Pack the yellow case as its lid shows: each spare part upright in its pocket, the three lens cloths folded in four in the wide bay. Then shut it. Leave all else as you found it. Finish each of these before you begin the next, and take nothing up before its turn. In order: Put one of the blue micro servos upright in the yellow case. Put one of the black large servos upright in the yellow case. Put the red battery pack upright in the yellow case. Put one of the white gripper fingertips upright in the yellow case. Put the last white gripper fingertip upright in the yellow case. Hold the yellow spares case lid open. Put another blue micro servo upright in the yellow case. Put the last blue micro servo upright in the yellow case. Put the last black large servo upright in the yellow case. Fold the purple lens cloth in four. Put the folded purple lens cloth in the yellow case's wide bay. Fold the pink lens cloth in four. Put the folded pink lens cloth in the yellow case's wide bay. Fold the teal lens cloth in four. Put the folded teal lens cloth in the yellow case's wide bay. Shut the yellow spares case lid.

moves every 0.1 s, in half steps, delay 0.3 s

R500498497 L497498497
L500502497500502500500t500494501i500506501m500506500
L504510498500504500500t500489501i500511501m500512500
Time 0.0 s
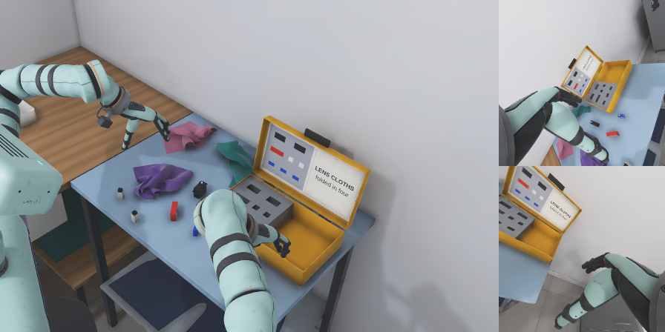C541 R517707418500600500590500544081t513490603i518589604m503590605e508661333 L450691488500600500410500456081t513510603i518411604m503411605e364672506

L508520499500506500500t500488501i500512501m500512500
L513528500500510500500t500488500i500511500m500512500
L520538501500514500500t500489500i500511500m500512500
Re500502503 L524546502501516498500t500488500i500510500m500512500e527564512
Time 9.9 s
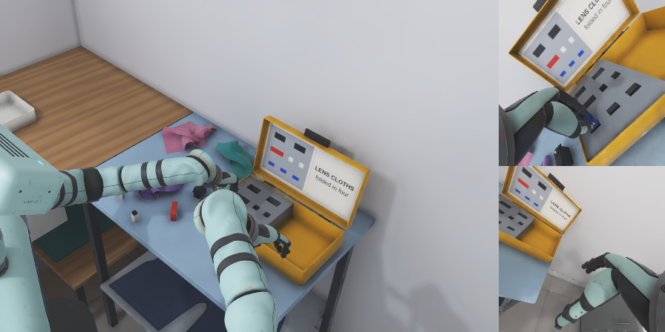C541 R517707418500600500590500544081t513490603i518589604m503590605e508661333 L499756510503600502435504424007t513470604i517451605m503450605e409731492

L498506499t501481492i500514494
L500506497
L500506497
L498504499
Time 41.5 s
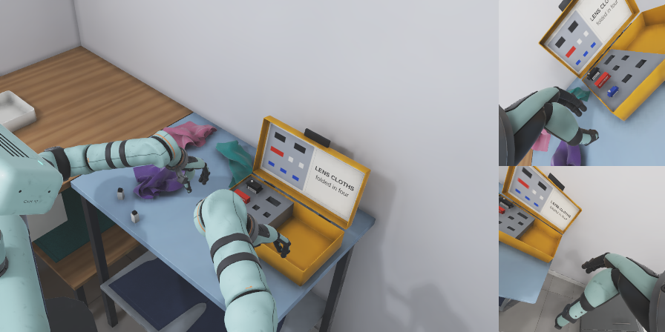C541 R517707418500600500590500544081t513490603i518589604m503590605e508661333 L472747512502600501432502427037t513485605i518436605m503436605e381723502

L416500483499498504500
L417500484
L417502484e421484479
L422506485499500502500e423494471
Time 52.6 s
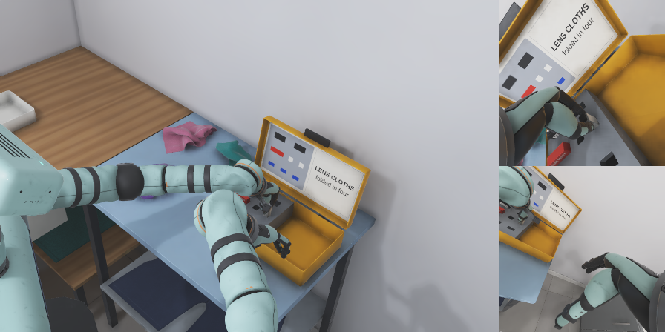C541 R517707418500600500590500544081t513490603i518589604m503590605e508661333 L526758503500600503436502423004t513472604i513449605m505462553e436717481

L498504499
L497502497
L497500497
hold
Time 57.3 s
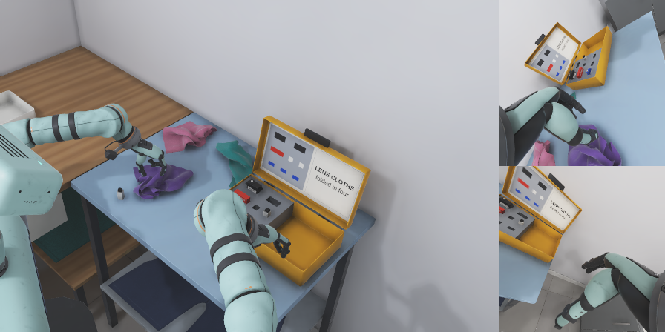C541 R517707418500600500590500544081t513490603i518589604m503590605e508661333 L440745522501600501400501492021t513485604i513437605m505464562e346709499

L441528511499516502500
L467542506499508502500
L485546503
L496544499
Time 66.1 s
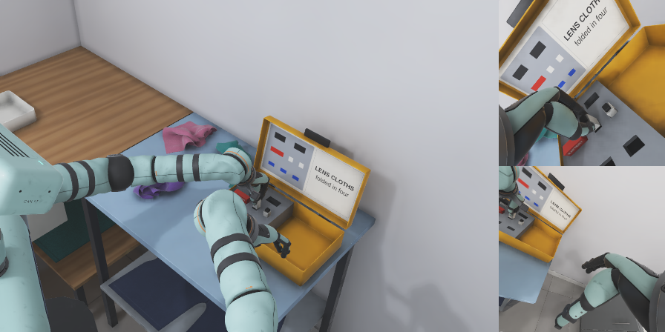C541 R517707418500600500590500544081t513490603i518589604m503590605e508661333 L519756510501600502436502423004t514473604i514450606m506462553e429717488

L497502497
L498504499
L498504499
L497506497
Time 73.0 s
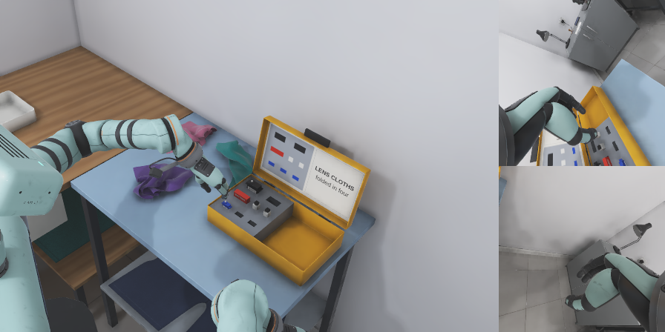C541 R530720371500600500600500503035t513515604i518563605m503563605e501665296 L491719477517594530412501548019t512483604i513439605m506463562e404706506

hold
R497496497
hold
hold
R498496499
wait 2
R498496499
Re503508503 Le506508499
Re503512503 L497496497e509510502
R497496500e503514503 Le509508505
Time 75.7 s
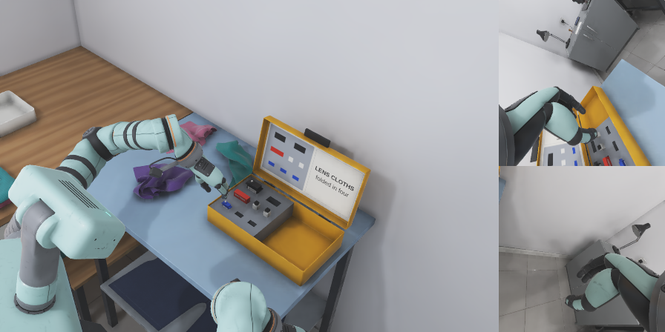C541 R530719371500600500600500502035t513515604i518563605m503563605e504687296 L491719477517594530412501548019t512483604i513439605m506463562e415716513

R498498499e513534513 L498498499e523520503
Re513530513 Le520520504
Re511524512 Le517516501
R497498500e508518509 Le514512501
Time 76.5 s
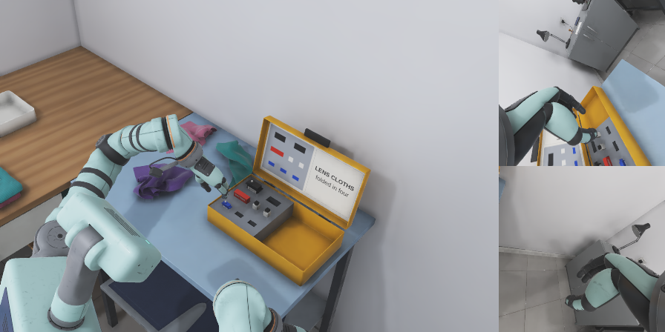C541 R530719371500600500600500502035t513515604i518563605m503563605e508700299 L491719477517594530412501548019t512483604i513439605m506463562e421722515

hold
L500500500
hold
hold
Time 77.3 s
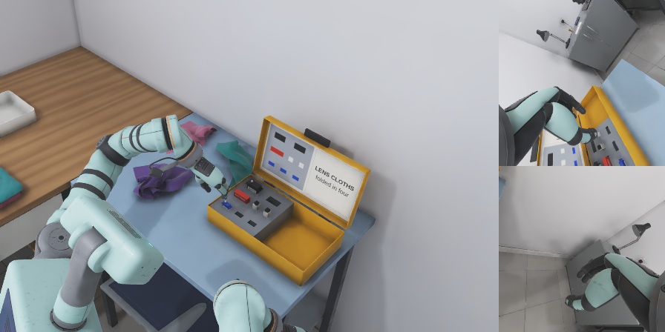C541 R530719371500600500600500502035t513515604i518563605m503563605e508700299 L491719477517594530412501548019t512483604i513439605m506463562e421722515

R494512516517502511500e499508494
R491514521523504516500e495504493
R487514528529508521500e499508494
R482514534535510526500e499510492
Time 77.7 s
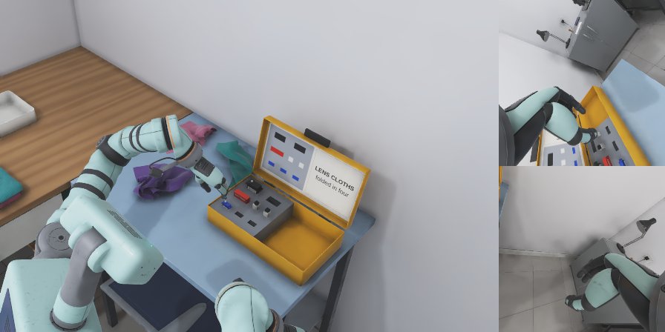C541 R529722374492599511600507501035t513515604i518563605m503563605e508701299 L491720477517594530412501548019t512483604i513439605m506463562e421722515

R477514541542514534500e499512489
R470508546549520545500e497512487
R468498551557526554500e494512485
R466484555560532565500e494514485
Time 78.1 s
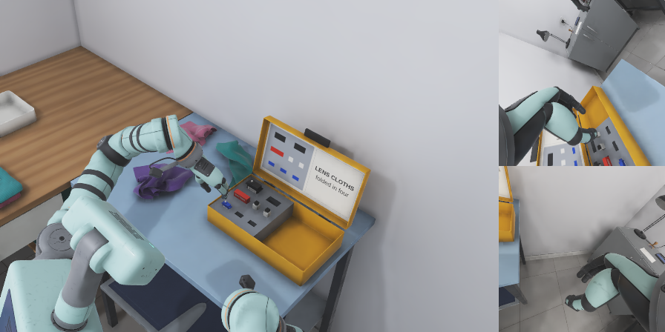C541 R524725384473588539595531497035t513515604i518563605m503563605e508703297 L491719477517594530412501548019t512483604i513439605m506463562e421722515

R467468556565540579500e494516482
R478452555567550591500e494516482
R496434546567556604500e492516481
R518420535567560617500e491514482
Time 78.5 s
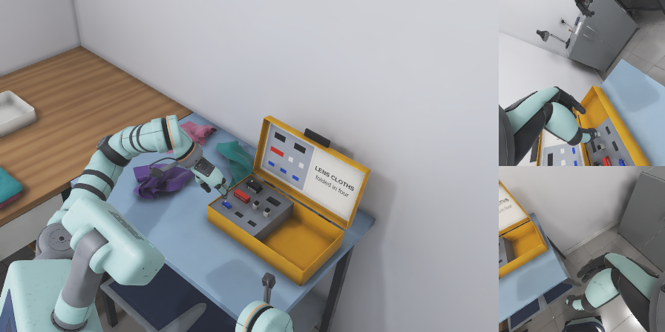C541 R517721396455548576571571498036t513515604i518563605m503564605e506705293 L491720477517594530412501548019t512483604i513439605m506463562e421722515

R541412523568562628500e493516484
R558408511569558634500e495512488
R568410502569552637500
R574420491568548638500
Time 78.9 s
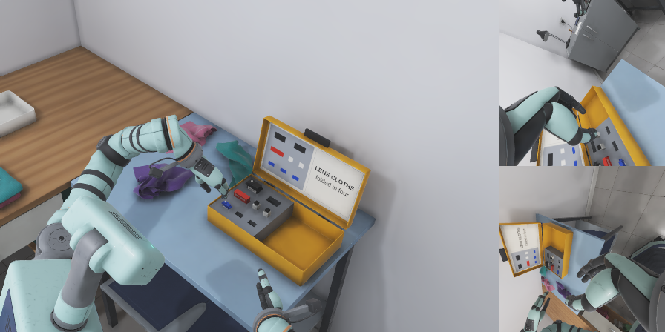C541 R521702406489473596495596526036t513515604i518563605m503564605e504708289 L491720477517594530412501548019t512483604i513439605m506463562e421722515

R582442482566544640500
R587470473568542638500
R586500464566544637500
R580530457563544634500
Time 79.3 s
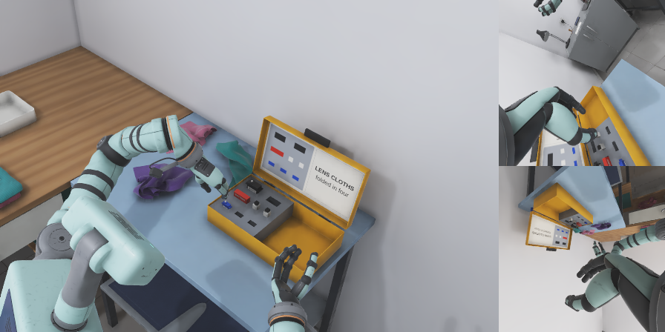C541 R541685403564460566441529575036t513515604i518563605m503564605e504708289 L491719477517594530412501548019t512483604i513439605m506463562e421722515

R565556452558546628500
R548574451553550618500
R528586450546554611500
R511590449540556600500
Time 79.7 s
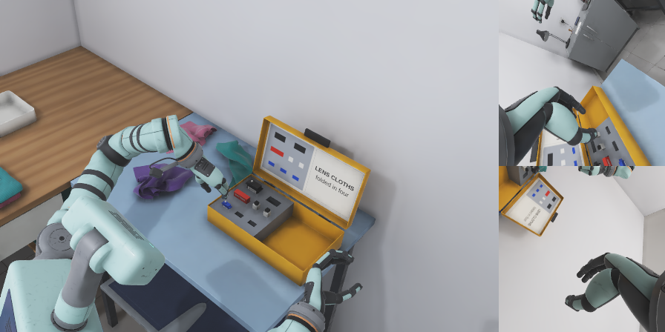C541 R561696392590533529496439579036t513515604i518563605m503564605e505710290 L491720477517594530412501548019t512483604i513439605m506463562e421722515

R494590451532556591500
R480582452523554579500
R470572455515552567500
R466562456507548558500
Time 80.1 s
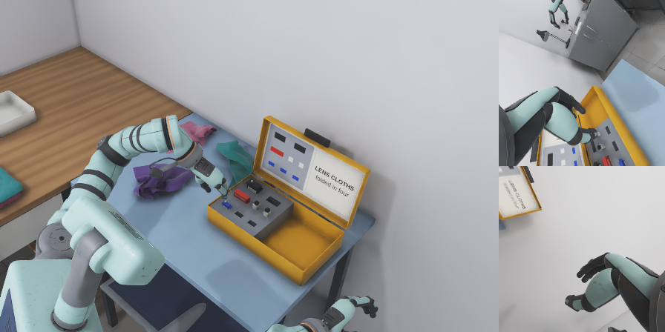C541 R563716382560579517563441551036t513515604i518563605m503564605e506709291 L491720477517594530412501548019t512483604i513439605m506463562e421722515

R466554456501544550500
R467544458497538542500
R470534460496532533500e508506506
R477526465494526526500
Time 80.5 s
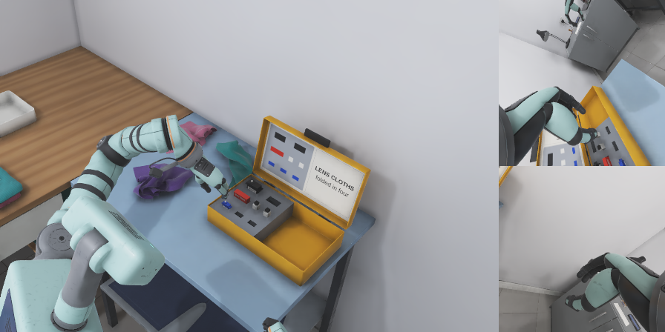C541 R555732372524597509595475518036t513515604i518563605m503564605e506709291 L491720477517594530412501548019t512483604i513439605m506463562e421722515

R482520472492520522500
R485512477493516515500
R489506485495510509500
R494500492
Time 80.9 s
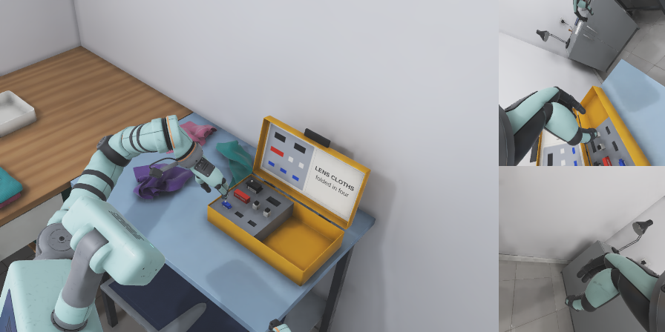C541 R550739364504600502600496498036t513515604i518563605m503564605e507709291 L491720477517594530412501548019t512483604i513439605m506463562e422722515

hold
hold
hold
hold
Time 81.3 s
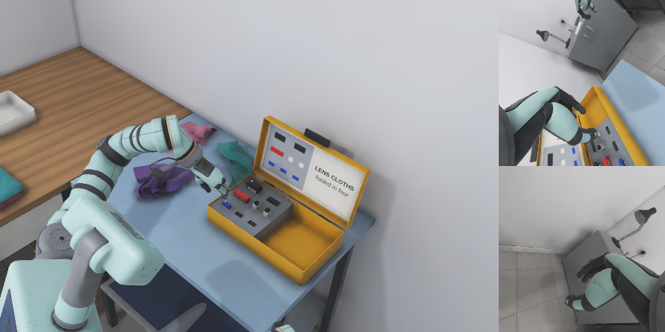C541 R548740362500600500600500494036t513515604i518563605m503564605e506709291 L491720477517594530412501548019t512483604i513439605m506463562e421722515

hold
R497496500
hold
R497496500
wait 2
B501499502
B504494509
B508486519
B512478529
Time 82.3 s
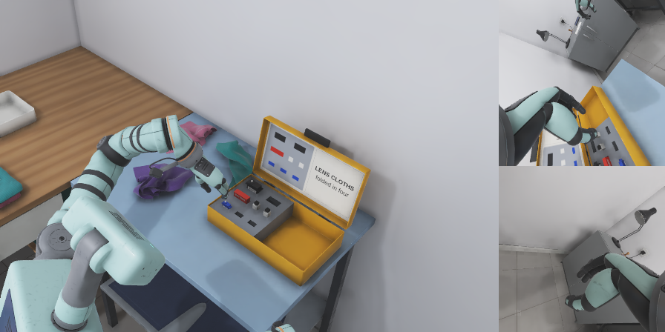C541 R548740362500600500600500494036t513515604i518563605m503564605e507709291 L491719477517594530412501548019t512483604i513439605m506463562e421722515

B517471539
B521465549
B525459557
B528455564
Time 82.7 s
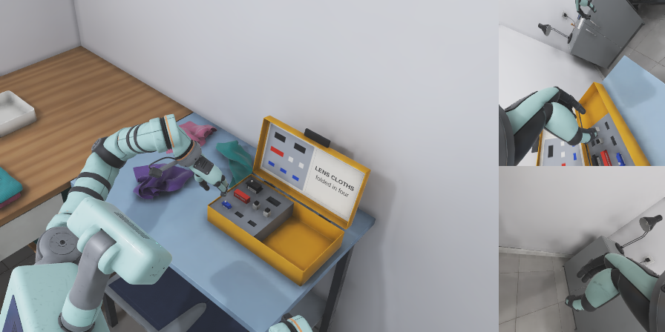C541 R557739370501600500600499503036t513515604i518563605m503564605e522709296 L491720480514594531408501540019t512483604i513439605m506463562e418722511

B531451570
B533448573
B535446576
B536445578
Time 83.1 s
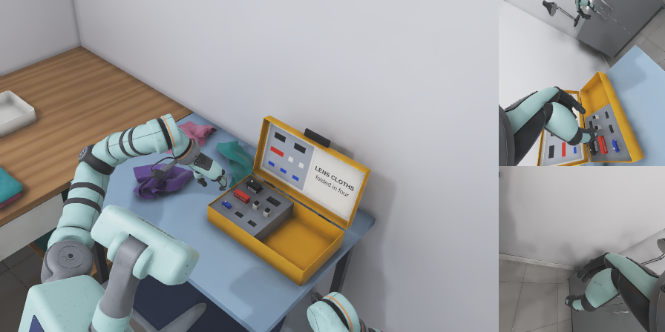C541 R575740390500600500598500522036t513515604i518563605m503564605e555709311 L489719485508594534402501522019t512483604i513439605m506463562e411722502

B535446577
B534447575
B532449572
B530452567
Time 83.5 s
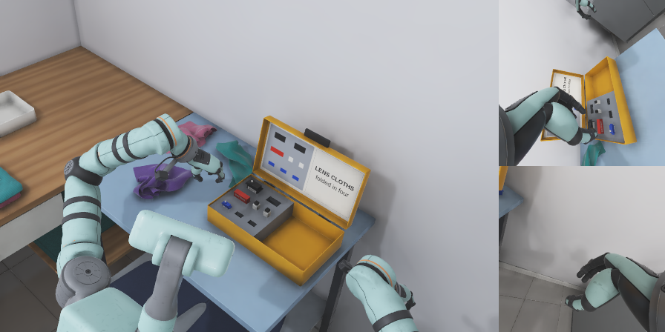C541 R594740422500600500588500547036t513515604i518563605m503564605e591709337 L485720491499594534400500495019t512483604i513439605m506463562e406722488

B527457561
B524462554
B520468545
B516474536
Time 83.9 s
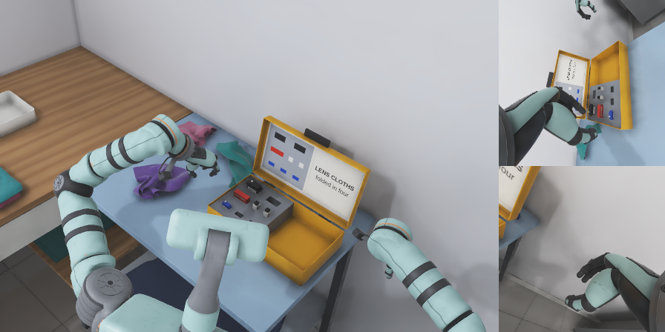C541 R601740449500600500577500564036t513515604i518563605m503564605e616709366 L481719495492594534403500475019t512483604i513439605m506463562e404722476

B511481526
B506489515
hold
hold
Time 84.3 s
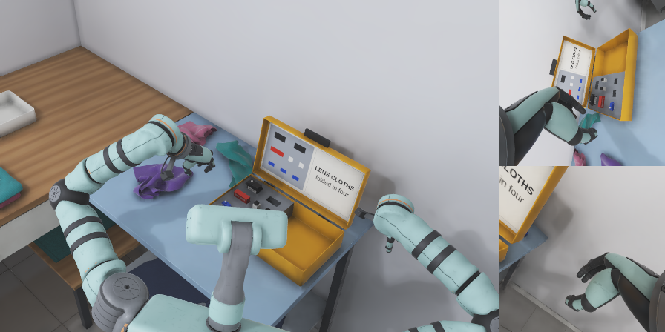C541 R603740463500600500571500571036t513515604i518563605m503564605e628709384 L479720497489594533406500466019t512483604i513439605m506463562e404722469

hold
hold
hold
hold
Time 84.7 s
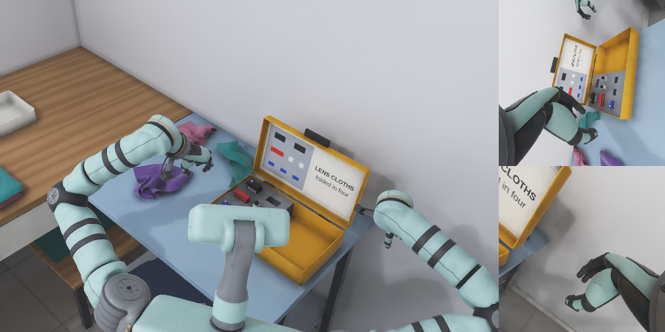C541 R602739464500600500570499571036t513515604i518563605m503564605e628709386 L478719496489594533406501465019t512483604i513439605m506463562e404722469

hold
L500498500503502500500
L505498504506506499500t501499500
L508500509507508498500t500493499i500506499m500500499
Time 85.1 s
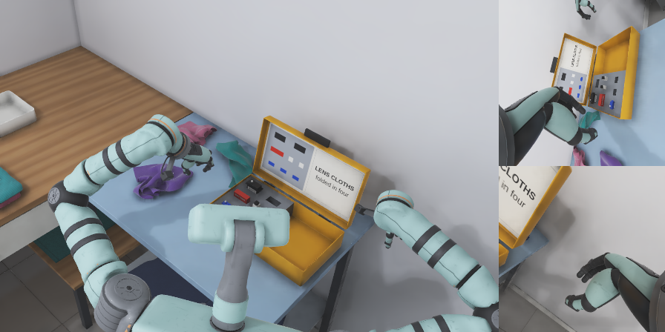C541 R603740464500600500570500571036t513515604i518563605m503564605e628709386 L478720497489594532406501465019t512483604i513439605m506463562e404722469

L510500513510512498500t500500501i499500500m499500500
L513500516513514497500t500495499i500505499m500500499
L516502518515516497500t500501501i500499501m500500501
L521502522518520497500t500495499i500503500m500501500
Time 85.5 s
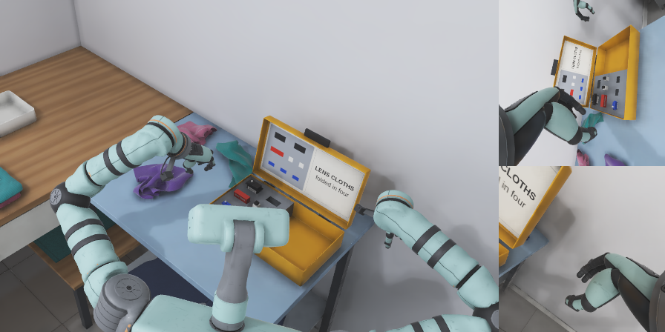C541 R603740464500600500570500571036t513515604i518563605m503564605e628709386 L480720499492592538404503472014t513479604i513442605m505463562e405725470

L522502526521524497500t500502501i500499501m500500501
L521504528521524497500t500502500
L521504528521524497500
L521504528522524495500e536556516
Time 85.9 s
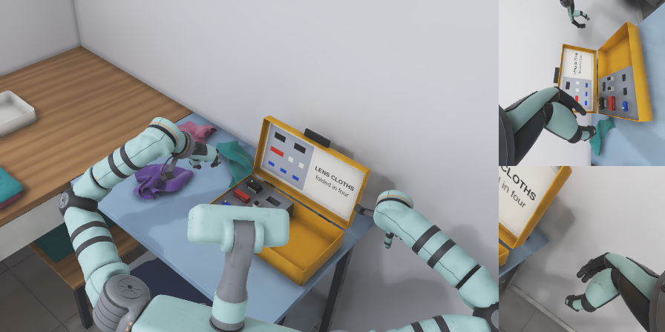C541 R603740464500600500570500571036t513515604i518563605m503564605e628709386 L485721505501586551401508488012t513478604i513443605m505464562e409733474

L521504528522524495500
L523504529521524497500
L523502529523522498500
L521502528522522495500
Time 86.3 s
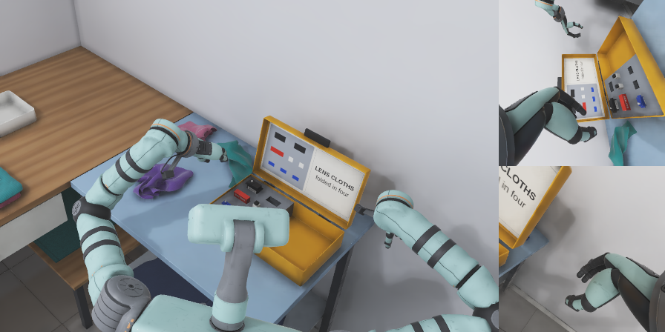C541 R603740464500600500570500571036t513515604i518563605m503564605e628709386 L491722513516576563401512511015t513480604i513441606m505463563e415744477

L521504528522524495500
L523504529521524497500
L523504529521524497500
L521504528522524495500
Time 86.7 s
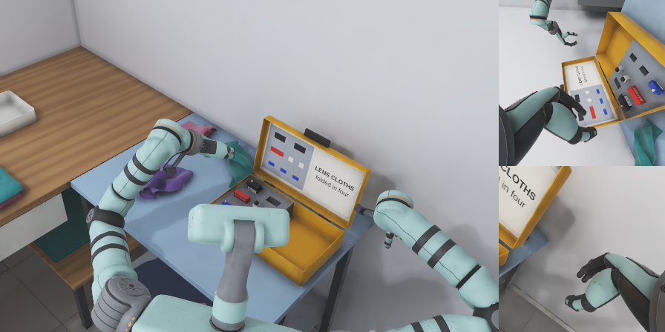C541 R603740464500600500570500571036t513515604i518563605m503564605e628709386 L496723519528565570405512528015t513480604i513441606m505463563e422752478

L520504529522524495500e544530503
L522504531523522498500
L523504529523522498500
L522502531521522497500
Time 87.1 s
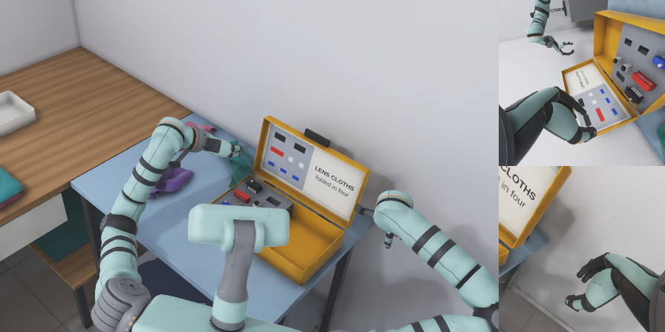C541 R603740464500600500570500571036t513515604i518563605m503564605e628709386 L502724528546551573413508549015t513480604i513441606m505463563e431758479

L523504532519520495500
L526510534514514496500
L527512533508508499500
L527512530
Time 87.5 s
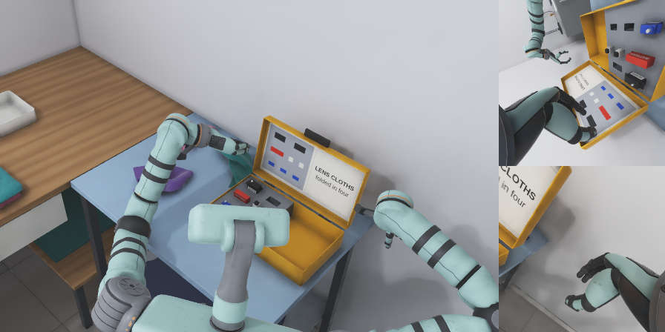C541 R603740464500600500570500571036t513515604i518563605m503564605e628709386 L508726535559539571423502563015t513480604i513441606m505463563e439760480

L524512527
L518510520
L511504512
L505500504
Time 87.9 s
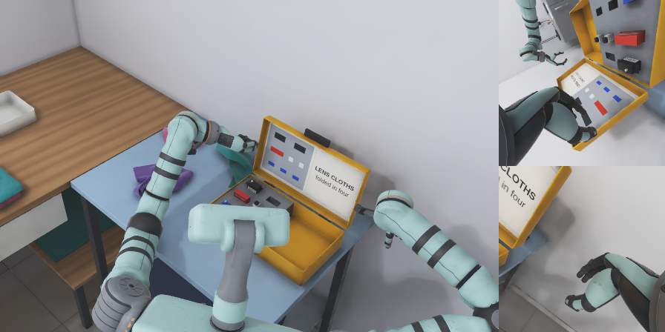C541 R603740464500600500570500571036t513515604i518563605m503564605e628709386 L514729542561538570424500565015t513480604i513441606m505463563e446758481

L500498500
hold
hold
hold
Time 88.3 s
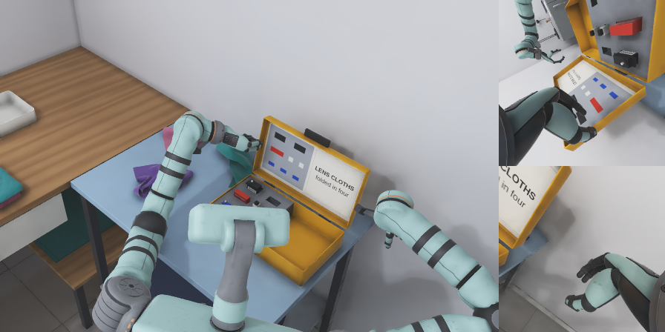C541 R603740464500600500570500571036t513515604i518563605m503564605e628709386 L516730544560538570424500565015t513480604i513441606m505463563e448758481

hold
L496496499
L494496498
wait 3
L498496499501500498500e492494501
